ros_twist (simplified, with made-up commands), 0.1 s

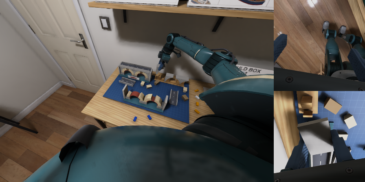R 559 -460 983, 12 17 -98, -85 52 -1, 40. L 300 301 1193, 0 0 -100, 0 -100 0, 110. Base. Head -26 50. Camera 98 -34 1409, 57 -28 -77, -44 -90 0

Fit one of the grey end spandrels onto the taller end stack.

right_twist: {linear: {x: -0.053, y: 0.098, z: 0.052}, angular: {x: 0.04, y: 0.01, z: 1.16}}
right_gripper: {position: 0.032}
left_twist: {linear: {x: 0.000, y: 0.000, z: 0.000}, angular: {x: 0.00, y: 0.00, z: 0.00}}
left_gripper: {position: 0.110}
cmd_vel: {linear: {x: 0.000, y: 0.000}, angular: {z: 0.00}}
head: {pan: 0.00, tilt: 0.00}
